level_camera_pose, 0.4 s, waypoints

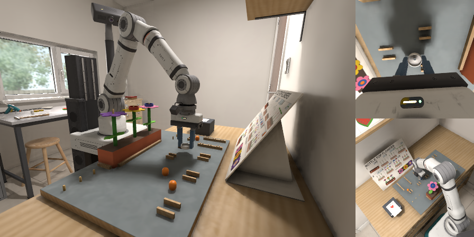R 35 227 590, 0 100 0, -91 0 43, 36. Camera 281, 0 21 98, 100 -2 0
R509557398500600500409500543036

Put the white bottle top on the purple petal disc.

R495525394500600500415500552030
